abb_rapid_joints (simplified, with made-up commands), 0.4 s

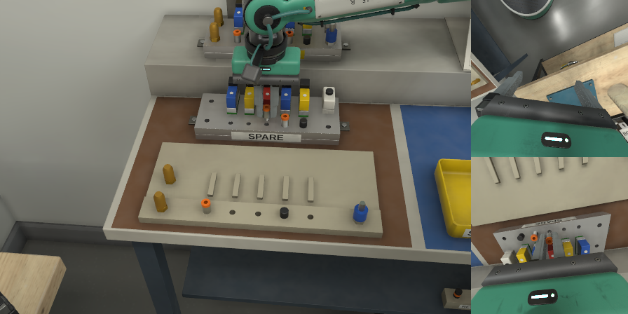R joints 85 44 -94 86 -93 83 -83, 659 -277 52, 0 0 -100, 82 58 0, 13. L joints 70 58 -51 117 -89 114 -124, 497 316 220, 0 0 -100, 0 100 0, 110. Torso joints 674. Base. Camera 226 255 636, 49 -50 -72, -75 -66 -5
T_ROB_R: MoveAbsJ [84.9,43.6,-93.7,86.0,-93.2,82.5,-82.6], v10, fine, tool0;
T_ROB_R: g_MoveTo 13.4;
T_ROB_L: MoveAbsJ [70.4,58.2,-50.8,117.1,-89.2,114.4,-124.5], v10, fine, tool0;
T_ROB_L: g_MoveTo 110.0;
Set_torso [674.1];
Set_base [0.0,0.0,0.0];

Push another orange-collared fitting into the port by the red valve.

T_ROB_R: MoveAbsJ [84.2,43.5,-93.9,85.9,-93.6,81.9,-82.5], v20, fine, tool0;
T_ROB_R: g_MoveTo 0.4;
